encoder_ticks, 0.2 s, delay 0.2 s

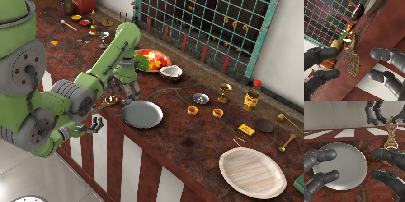R joints -17 2 58 49 119 150 48, 511 -58 104, -7 -1 -100, 3 100 -1, 48, tips 18 -32 131, 18 32 131, -18 32 131, -18 -32 131. L joints -53 -16 11 64 50 74 -44, 464 35 -4, 100 7 2, 5 -51 -86, 43, tips 18 30 131, 18 -30 131, -18 -30 130, -18 30 130. Torso joints 663. Camera -97 -704 832, 60 49 -64, 69 -72 10
1849,2070,2711,2606,3407,3750,2596,48,18,-32,131,18,32,131,-18,32,131,-18,-32,131,1440,1871,2176,2776,2617,2893,1542,43,18,30,131,18,-30,131,-18,-30,130,-18,30,130,663

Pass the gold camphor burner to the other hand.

1763,2227,2583,2536,3477,3691,2755,48,18,-32,131,18,32,131,-18,32,131,-18,-32,131,1479,1974,2115,2627,2445,3026,1360,32,18,24,131,18,-25,131,-18,-24,130,-18,24,130,664
